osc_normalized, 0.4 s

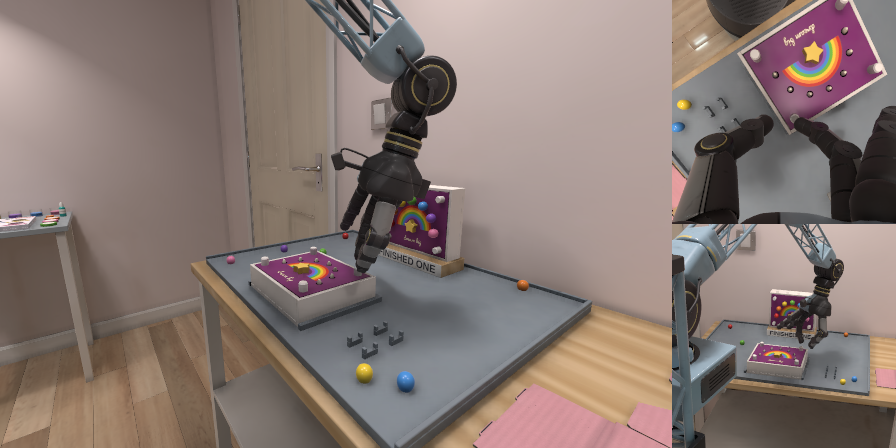R 774 -84 110, -27 15 -95, 38 92 3, 28, tips 0 -27 176, 30 123 159, 0 24 178, -30 125 157. Camera 521 -548 280, 39 90 -22, 92 -40 -1

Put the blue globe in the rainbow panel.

[-0.141, -0.543, -0.006, -0.124, -0.174, -0.477, 0.64, 0.000, 0.000, 0.000, 0.000, 0.004, -0.008, 0.000, 0.000, 0.000, 0.000, 0.000, 0.000]
